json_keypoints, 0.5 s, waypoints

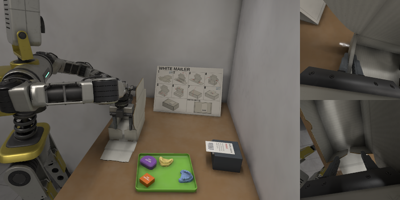R 413 -16 82, 0 1 -100, 93 -37 0, 65. L 502 179 43, 46 -21 -86, -37 -93 2, 13. Base. Camera 336 -946 641, 21 89 -41, 97 -23 -1
{"right": {"points": [412.6, -17.1, 202.2, 373.6, 0.0, 82.2, 452.7, -31.9, 82.2]}, "left": {"points": [446.3, 203.6, 146.1, 495.5, 163.8, 42.9, 507.6, 194.2, 42.1]}, "base": [0.0, 0.0, 0.000]}

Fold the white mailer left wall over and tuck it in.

{"right": {"points": [411.5, -17.8, 193.8, 371.4, -1.5, 74.0, 450.9, -33.4, 73.7]}, "left": {"points": [447.8, 203.4, 149.7, 499.3, 170.5, 45.7, 508.0, 192.9, 45.7]}, "base": [0.5, 0.3, 0.000]}
